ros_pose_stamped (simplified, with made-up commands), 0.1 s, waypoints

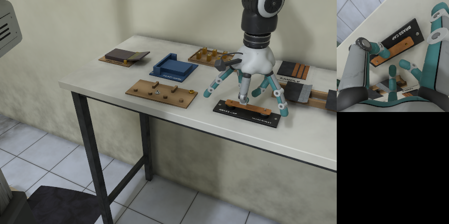R 305 -584 906, 0 0 -100, 92 -39 0, 28, tips 0 -23 133, 101 -33 139, 13 17 133, -13 17 133, -97 -32 141. Base. Camera -370 -436 1329, 82 7 -57, 7 -100 -2
pose: {position: {x: 0.3050, y: -0.5836, z: 0.9058}, orientation: {x: -0.834, y: -0.552, z: 0.001, w: 0.002}}
gripper: {position: 0.0283}
thumb: {thumb_x: 0.0000, thumb_y: -0.0227, thumb_z: 0.1328}
index: {index_x: 0.1006, index_y: -0.0325, index_z: 0.1391}
middle: {middle_x: 0.0134, middle_y: 0.0173, middle_z: 0.1330}
ring: {ring_x: -0.0135, ring_y: 0.0174, ring_z: 0.1329}
little: {little_x: -0.0972, little_y: -0.0319, little_z: 0.1406}
base: {forward: 0.0000, left: 0.0000, turn_left: 0.000}

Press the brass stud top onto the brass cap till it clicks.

pose: {position: {x: 0.3300, y: -0.5409, z: 0.9422}, orientation: {x: -0.785, y: -0.619, z: 0.001, w: 0.001}}
gripper: {position: 0.0290}
thumb: {thumb_x: 0.0000, thumb_y: -0.0223, thumb_z: 0.1328}
index: {index_x: 0.1120, index_y: -0.0362, index_z: 0.1301}
middle: {middle_x: 0.0138, middle_y: 0.0180, middle_z: 0.1330}
ring: {ring_x: -0.0139, ring_y: 0.0182, ring_z: 0.1330}
little: {little_x: -0.1115, little_y: -0.0360, little_z: 0.1305}
base: {forward: 0.0000, left: 0.0005, turn_left: 0.000}
